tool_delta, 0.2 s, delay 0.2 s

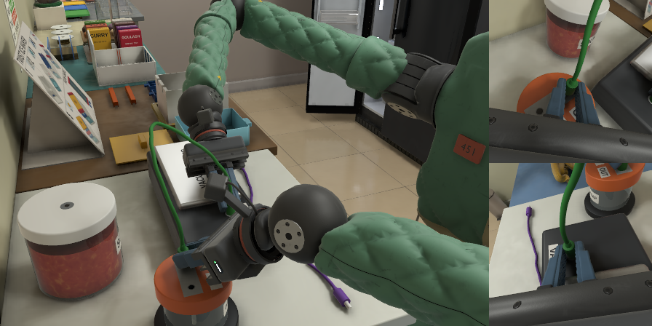R -30 451 684, 28 55 -79, -94 0 -34, 15. L -82 423 509, -72 55 41, 50 1 87, 15. Camera 539, 0 48 88, 100 1 0

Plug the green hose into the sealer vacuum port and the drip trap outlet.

R498501502500499501485 L498499502500500500485
